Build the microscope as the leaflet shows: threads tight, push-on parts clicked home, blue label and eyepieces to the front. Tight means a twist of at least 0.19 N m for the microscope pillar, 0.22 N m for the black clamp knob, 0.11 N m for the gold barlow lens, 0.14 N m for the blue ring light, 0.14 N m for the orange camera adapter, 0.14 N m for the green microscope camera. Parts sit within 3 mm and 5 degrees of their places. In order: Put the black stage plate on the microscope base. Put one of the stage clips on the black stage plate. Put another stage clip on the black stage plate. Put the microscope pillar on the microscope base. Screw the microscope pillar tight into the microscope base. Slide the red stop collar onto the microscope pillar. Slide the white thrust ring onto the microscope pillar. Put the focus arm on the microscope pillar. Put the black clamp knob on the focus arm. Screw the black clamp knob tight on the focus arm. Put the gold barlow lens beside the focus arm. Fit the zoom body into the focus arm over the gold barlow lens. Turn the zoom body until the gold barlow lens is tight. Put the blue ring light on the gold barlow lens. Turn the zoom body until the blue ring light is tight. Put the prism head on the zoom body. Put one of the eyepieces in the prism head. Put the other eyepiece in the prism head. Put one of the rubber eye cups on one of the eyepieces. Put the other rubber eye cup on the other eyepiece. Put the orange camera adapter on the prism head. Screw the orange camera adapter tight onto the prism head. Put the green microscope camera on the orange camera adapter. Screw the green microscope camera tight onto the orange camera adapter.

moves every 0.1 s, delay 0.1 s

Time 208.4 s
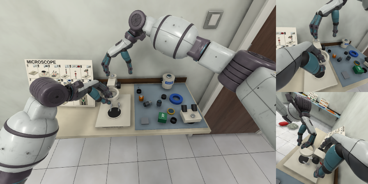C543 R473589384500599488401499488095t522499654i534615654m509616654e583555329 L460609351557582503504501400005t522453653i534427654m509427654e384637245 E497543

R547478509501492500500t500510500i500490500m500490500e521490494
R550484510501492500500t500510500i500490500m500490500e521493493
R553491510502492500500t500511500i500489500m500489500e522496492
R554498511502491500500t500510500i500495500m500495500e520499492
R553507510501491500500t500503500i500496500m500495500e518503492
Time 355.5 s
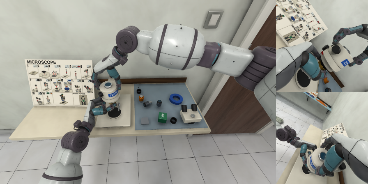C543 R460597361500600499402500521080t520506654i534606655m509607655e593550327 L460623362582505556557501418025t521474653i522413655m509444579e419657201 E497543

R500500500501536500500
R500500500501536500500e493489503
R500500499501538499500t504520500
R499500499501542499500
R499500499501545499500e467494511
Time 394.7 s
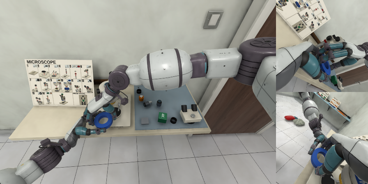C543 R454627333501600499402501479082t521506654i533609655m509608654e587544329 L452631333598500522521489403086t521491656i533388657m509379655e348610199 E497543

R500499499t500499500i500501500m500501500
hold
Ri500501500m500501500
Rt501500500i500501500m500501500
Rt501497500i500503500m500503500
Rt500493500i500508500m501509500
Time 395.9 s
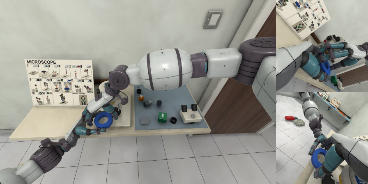C543 R454626332501600499402501479102t521497653i533619655m509619654e587544329 L452631333598500522521489403086t520489656i533387657m509379655e348610200 E497543

R500472500500501500500e504483499
R501462503500506500500e505473498
R501458506500511500500e506469497
R501457508500515500500e509465495
R502456510500516500500e508465494
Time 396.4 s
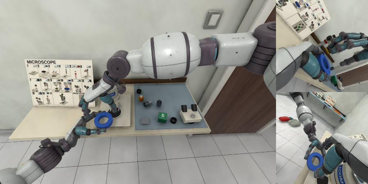C543 R454609334501600499401501490101t521497653i533619655m509619654e589534328 L452631333598500522521489403086t520489656i533387657m509379655e348610200 E497543

R502455511500517500500e507465494
R503459511500517500500e507466492
R503460514501517501500e505465491
R504466516501517500500
R505474524501517500500
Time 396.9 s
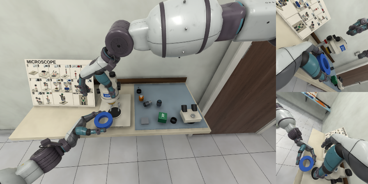C543 R456587341500600499402500522101t521497653i533619655m509619654e593515324 L452631333598500522521489403086t520489656i533387657m509379655e348610200 E497543

R507486532500517500500
R508501537500517500500e499495499
R508513538501516500500e497499501
R506522528501511500500e497506503
R503526516501507500500e497510504
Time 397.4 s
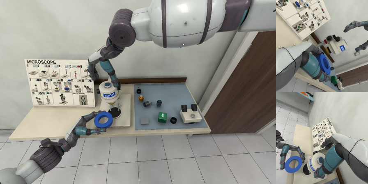C543 R459585358500600499414501551101t521497653i533619655m509619654e593510323 L452631333598500522521489403086t520489656i533387657m509379655e348610200 E497543

R501527506e498512504
R500524501e499510503
R500515500e500508502
R500506500e500504501
hold
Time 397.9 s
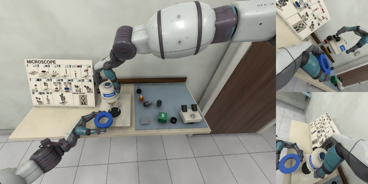C543 R460596361500600500416500554101t521497653i533619655m509619654e592515325 L452631333598500522521489403086t520489656i533387657m509379655e348610200 E497543

hold
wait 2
R500500499
R501500498
hold
hold
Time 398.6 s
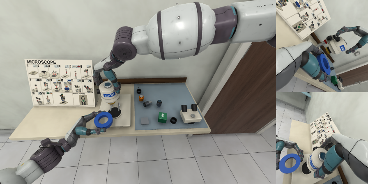C543 R460597361500600500416500554101t521497653i533619655m509619654e592515325 L452631333598500522521489403086t520489656i533387657m509379655e348610200 E497543

hold
Rt500503500i500497500m500496500
Rt500504500i500496500m500495500
Rt500504500i500496500m500495500
Rt500504500i500496500m500495500
Rt500504500i500496500m500495500
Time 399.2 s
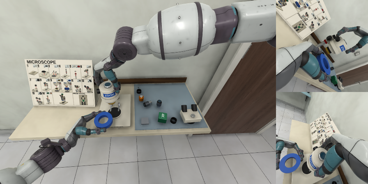C543 R460596361500600500416500554092t522501653i533614655m509614654e592515325 L452631333598500522521489403086t520489656i533387657m509379655e348610200 E497543

Rt500504500i500496500m500495500
Rt500504500i500496500m500495500
Rt500504500i500496500m500495500
Rt500499500i500496500m500501500
Rt500502500i500499500m500499500
Rt500509500i500497500m500495500
Rt500516500i500494500m500492499
Rt500517500i500493500m500491499
Rt500517500i500491500m500490499
hold
Ri499491500
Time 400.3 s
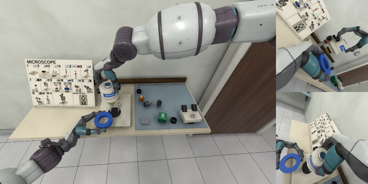C543 R460597361500600500416500554080t522507654i534608655m509608654e592515325 L452631333598500522521489403086t520489656i533387657m509379655e348610200 E497543

Rt501517499
L501500489500499500500
L504500470500496500500
L507500456499494500500
L508500451499494499500
L509500453500493499500
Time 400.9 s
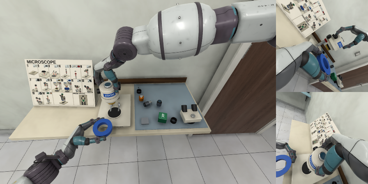C543 R460597361500600500416500554080t522507653i534608655m509608654e592515325 L454631320596501528527488405086t520489656i533387657m509379655e351611187 E497543

L510500479500492499500
L512500514499491499500
L510500541499492499500
L506502551499492500500
L502501554499493500500
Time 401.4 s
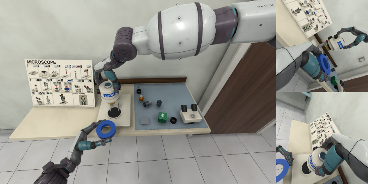C543 R460597361500600500416500554080t522507653i534607655m509608654e592515324 L459631323591500542541486410086t520489656i533387657m509379655e365622175 E497543

L501501554499493500500
L501501555499492500500
L501501554499492500500
L501496546499493501500
L501492535499495501500
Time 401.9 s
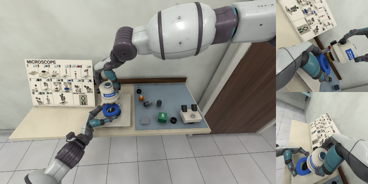C543 R460597361500600500416500554080t522507653i534607655m509608654e592515324 L459632352585500553553484416086t520489656i533387657m509379655e375637198 E497543

L500492521
L499496509500498500500
hold
hold
hold
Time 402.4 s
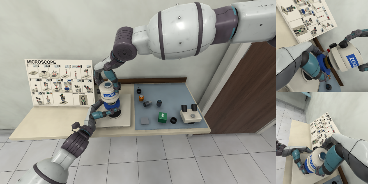C543 R460597361500600500416500554080t522507653i534607655m509608654e592515325 L459630360583500556556484418086t520489656i533387657m509379655e378640207 E497543

hold
L501498500
L502496499499500500500
L502495499
L500496500
L500496500
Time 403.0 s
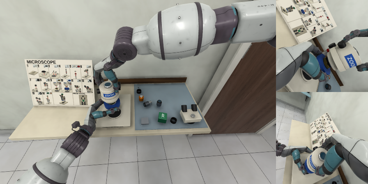C543 R460597361500600500416500554080t522507653i534607655m509608654e592515324 L460628360582501557556484419086t520489656i533387657m509379655e378639207 E497543

L500496500
L500496500
L500497500
L500498500
hold
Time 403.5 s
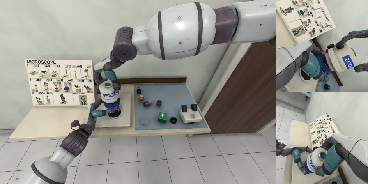C543 R460597361500600500416500554080t522507653i534607655m509608654e592515324 L460627360582501557556484419086t520489656i533387657m509379655e377639208 E497543

hold
hold
L500496500
L500492500
L500491500
L500493500499500501500
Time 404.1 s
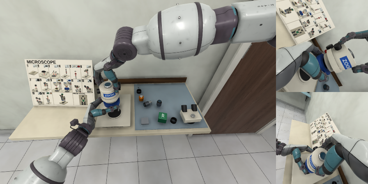C543 R460597361500600500416500554080t522507653i534607655m509608654e592515324 L460624360582501557556483419086t520489656i533387657m509379655e376638209 E497543

L500495500
L500497500500500500500
L501497500
L501497500
hold
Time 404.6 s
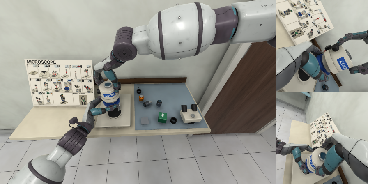C543 R460597361500600500416500554080t522507653i534607655m509608654e592515324 L460622360582502557556483419086t519489656i533387657m509379655e375637210 E497543

hold
hold
R500500500500506500500t501520500m500490499
R500500500500513500500i499491500
R500500499500524500500e492501503
R499500499500534500500
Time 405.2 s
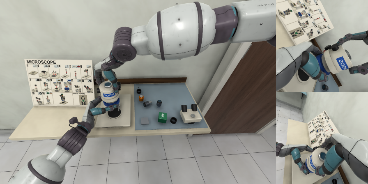C543 R460596361500600500421500561080t521507653i534607655m509608654e591515324 L460622360582502557556483419086t518489656i533386657m509379655e375637210 E497543

R499500500501541500500
R499500500501544500500e465495509
R499500500501545499500
R499500500501546499500e452493509 L500499500
R499500500501546499500
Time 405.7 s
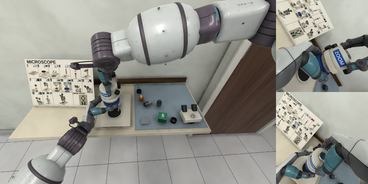C543 R460596361499600499483501598080t521507653i534607655m509608654e578514328 L460622360582502557556483419085t518489656i533386657m509379655e375637210 E497543

R499500500500545499500e450500507
R500500500500545499500
R500500500500545498500t505521500e455506504
R500501499500532498500
R500501500500514498500
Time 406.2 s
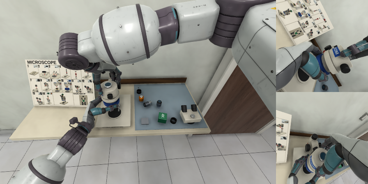C543 R460597361498600500562501578080t520507653i534607655m509607654e555516332 L460622360582502557556483419085t518488656i533386657m509379655e375638210 E497543

hold
R501500501499501500500
hold
R500501500
Rt503519499i499493500
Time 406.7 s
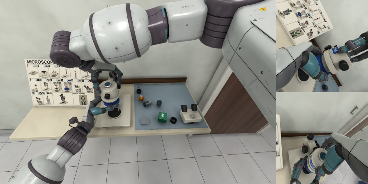C543 R460596361500600500571500570080t521507654i534607655m509607654e551516332 L460622360582502557556483419085t519488656i533386657m509379655e375637210 E497543

R500500500500500500500t501508500i500497500m500496500
R500499501500499500500t499500500i501500500m500501500 L500500500
R500498501500497500500t499500500i500501500 L500501500
R500497500500494500500t499500500m500501500
R501495500500490500500t500500501i499501500m500501500 L500501499
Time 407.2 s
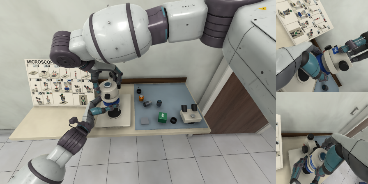C543 R460596361500600500570500572083t521504653i534608655m509608654e551516332 L460622360582502557556483419085t519488656i534386657m509379655e375637210 E497543

R501493500500484500500t500499500i500502500m500502500
R501493500499473500500t500495500i500507500m500506500e526488496
R501493500499460500500t500493499i500508500m500508500e540488494 L500501500
R501494500500453501500t500495500i500506500e550494493 L500502500
R501497500500451501500t500499500e555501492 L501502500
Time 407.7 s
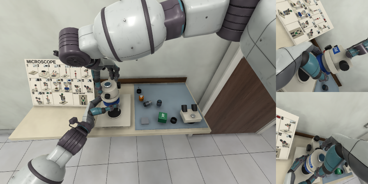C543 R460593361501600500534500594094t521500653i534615655m509614655e562511330 L460622360582502556556484419085t520488656i534386657m509379655e375637210 E497543

R501499501499450501500
R501501501499450501500e549513491 L500502500
R501499501500454502500e541507490
R500499500499459502500e529501491
R500501500499463502500e521501493
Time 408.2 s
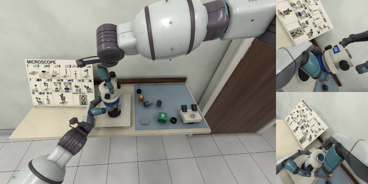C543 R460592361502600501447500585098t521498653i534617655m509617654e586513326 L460623360583502556556484419085t521488656i535386657m509379655e375638210 E497543

R500500501499466502500
R501499501499468501500
R501500500499469501500
R499501500499469501500e503541506
R500501501498469500500e499554508
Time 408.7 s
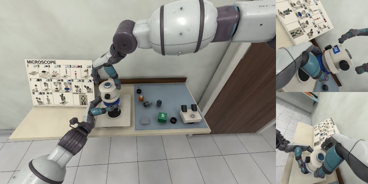C543 R460592361501600501407500536098t521498653i534617655m509617654e593518325 L460623360582501557556484419085t521488656i535386657m509379655e375638210 E497543

R501502501498468500500
R500501500498465500500
R499500499499461500500e475525509
R499504499499458500500
R500511499499455499500e459519511
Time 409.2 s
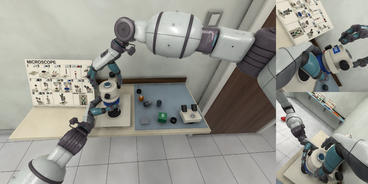C543 R460592361500600501404500473098t521498653i534617655m509617654e588539329 L460623360582501557556484419085t521488656i535386657m509379655e375638210 E497543

R500515499499460499500e459515510
R498509500499477499500
R499502499499492499500
R501500499
hold
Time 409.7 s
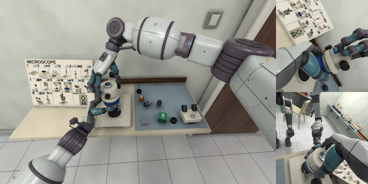C543 R460596361499600500431500428098t521498653i534617655m509617654e574546332 L460623360582501557556484419085t521488656i535386657m509379655e376638209 E497543

hold
hold
Rt500502500i500498500m500497500
Rt500504500i500495500m500495500
Rm500495500
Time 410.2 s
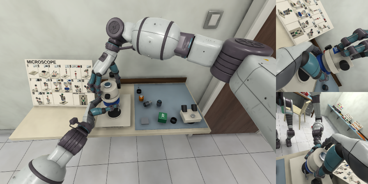C543 R460596361500600500431500428097t521499653i534616655m509617654e573546333 L460623360582501557556484419085t521488656i535386657m509379655e376638210 E497543

Rt500504500i500495500m500495500
Rt500504500i500495500m500495500
Ri500495500m500495500
Rt500503500i500495500m500495500
Rt500501500i500499500m500499500
Rt500508500i500497500m500496499
Rt501516500i500493500m500493499
R500500501500502500500t501519500i499491500m500491499
R500500500500507500500 L500500500
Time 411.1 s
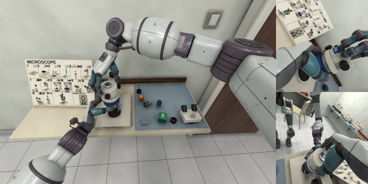C543 R460596361500600500431500428081t521507653i534608655m509608654e573546332 L460623360582501557556484419085t521488656i535386657m509379655e376638210 E497543

R500500500500518500500t501519499i499489500m499489499 L500499500
R501500501500533500500e532491493
R501501501500543500500
R501500501501543501500e538480489
R501500501501539501500
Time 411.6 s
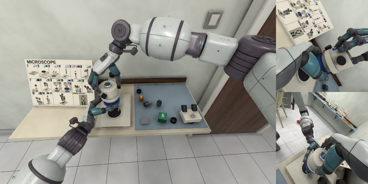C543 R460597361501600500407501464080t520507653i534607655m509608654e585542330 L460623360583502556556484419085t520488656i534386657m509379655e375638210 E497543

R501500501501536501500
R501500501501534501500e514471493
R501500501501533500500
R501500501501532499500e504484497
R500500500500533499500e500511501
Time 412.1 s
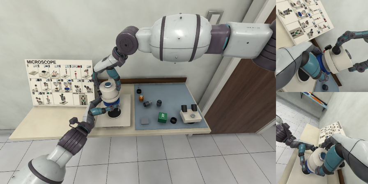C543 R460597361499600500404500529079t521507653i534607655m509608654e595529326 L460623360583502556556483419085t520488656i533386657m509379655e375638210 E497543

R501500500500535499500e495528504
R501501500501537499500
R500500500501541499500
R500500500500544499500
R500500500500547498500e460493512
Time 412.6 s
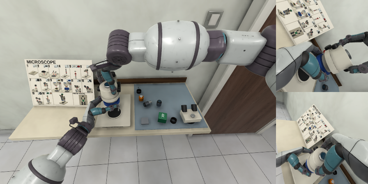C543 R460596361499600500443500582079t521507653i534607655m509608654e591536328 L460622360583502556556483419086t520489656i533386657m509379655e375638210 E497543

R501500499500550498500
R500500499500552498500e445496512
R499500498500552498500e442480509
R499499498499551498500e438457504
R500499498499549498500e441444497 Le497498501
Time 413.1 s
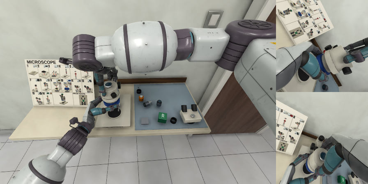C543 R460597361498600500531501595079t520507653i534606655m509608654e568532333 L460623360582502557556483419086t519489656i534387657m509379655e375638210 E497543

R500499499499533498500t504519500i498490500m500489499e457457495
R500498499499514498500e478473495
hold
hold
hold
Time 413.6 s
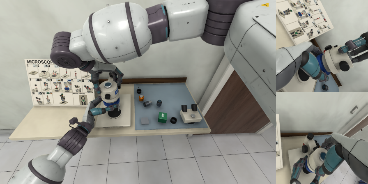C543 R460597361500600500572500570080t522507653i534607655m509607654e551514332 L460622360583501556556484419086t520489656i534386657m509379655e375637210 E497543

hold
R500499500
hold
Rt500511500i499494500m500495500
R500498500500499500500t500501500i500499500m500499500
R500497500500497500500t500499500i500501500m500501500
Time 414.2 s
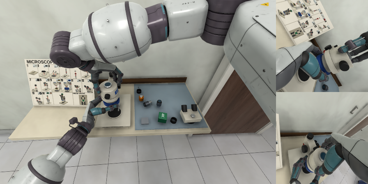C543 R460596361500600500571500570080t523506653i534607655m508608655e551514332 L460622360583502556556484419086t520489656i534387657m509379655e375637210 E497543

R500496500500495500500
R500495500500491500500t499500500i500501500m500501500
R500494500500486500500t500499500i500501500m500501500
R500494501500477500500t500496500i500505500m500505500e522490497
R500493501500464500500t499493500i500510500m500508500e534488495
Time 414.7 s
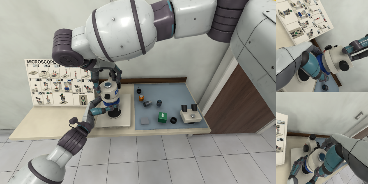C543 R460594361500600500557500582085t523504653i534609655m508609655e554512331 L460622360582502557556484419086t520489656i534386657m509379655e375637210 E497543

R501494501500454500500t499495500i500507500e547494494
R502497500499451501500t499498500e553502493
R501499501499451501500t499501500m501501500e555504491
R500501501499450501500
R500500501499453502500e545512491
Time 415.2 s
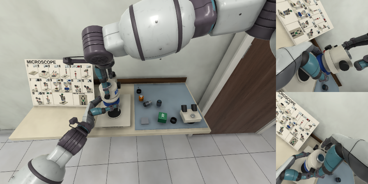C543 R460592361502600500476501597098t522498653i534617655m509617655e576509328 L460622360582502557556484419086t520489656i534386657m509379655e374637210 E497543

R501500501499459502500e533503491
R501500501500463502500e523499492
R500500501499466502500
R500500501499468501500
R500501501499470501500
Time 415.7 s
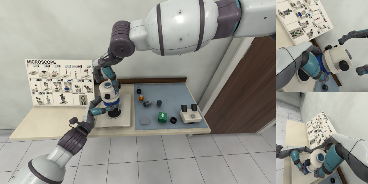C543 R460592361501600501417501556098t521499653i534617655m509617655e591512324 L460622360582502557556484419086t520489656i534386657m509379655e375637210 E497543

R499501500498470501500
R499501500498469501500e503548507
R500501500499468501500e498553508
R502502500498467500500
R500501500498464499500
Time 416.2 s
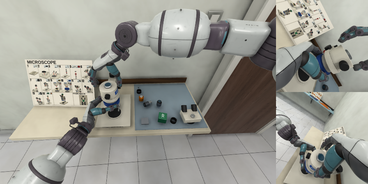C543 R460592361500600501400500501098t521499653i534617655m509617655e593530326 L460623360582502557556484419086t520489656i534386657m509379655e375637210 E497543

R498501499499460500500
R499508499499456500500e461522512
R500515500499454499500e456516511
R499512500499468499500
R498506500499486499500
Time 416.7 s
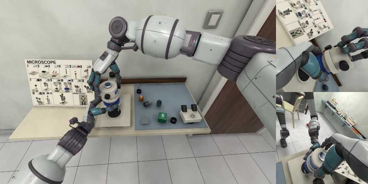C543 R460596361499600501427500432098t521499653i534617655m509617655e578544332 L460622360582502557556484419086t520489656i534386657m509379655e375637210 E497543

hold
hold
hold
hold
Rt500502500i500498500m500498500
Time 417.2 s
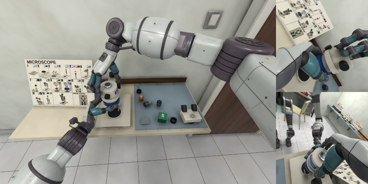C543 R460597361499600500431500428098t521499653i534617655m509617655e573545333 L460622360582502557556484419086t520489656i534387657m509379655e375637210 E497543

Rt500504500i500496500m500495500
Rt500504500i500496500
Rt500504500i500496500m500495500
Rt500504500i500496500m500495500
Rt500504500i500496500m500495500
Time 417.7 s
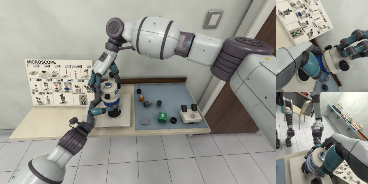C543 R460597361500600500431500428087t522504653i534612655m509611655e573545333 L460622360582502557556484419086t520489656i534387657m509379655e375637210 E497543

Rt500504500i500496500m500495500
Rt500499500i500496500m500500499
R500500500500502500500t500502500i500499500m500499500
R500500500500508500500t500510500i499497500m500495499
R501500500500518500500t501518500i499494500m500491499
R501500500500532500500t501520500i499492500m499490499e531492493
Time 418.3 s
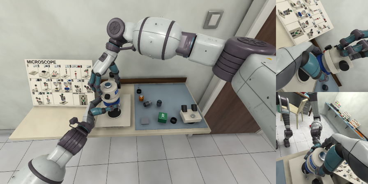C543 R460597361500600500425500434082t521506653i534608655m509608654e575545332 L460622360582502556556484419086t520489656i534387657m509379655e375637210 E497543

R501500500500542500500t503520499i499490500m499489499
R501500500500543501500e537479489
R501500500501540501500
R500500500501536501500m500489499
R500500500501534501500e514471493
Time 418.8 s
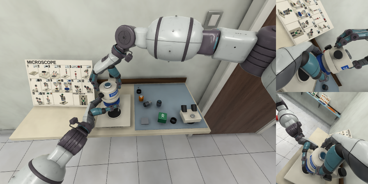C543 R460597361501600500400501500080t521507653i534608655m509608654e591537328 L460623360583502556556483419086t520489656i533387657m509379655e375637210 E497543

R500499500501532500500
R500500500501532500500e503483497
R500500499501533500500e503510500
R501500499500534500500e499527503
R501500500500535500500
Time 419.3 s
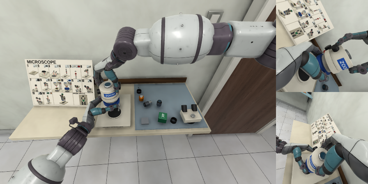C543 R460597361499600500418500557080t521507653i534607655m509608654e595529326 L460623360583502556556483419086t520489656i533387657m509379655e375637210 E497543

R500500499500539499500
R498500499501543498500
R498500499500547498500
R499500499500550499500e450495513
R500500499500552498500
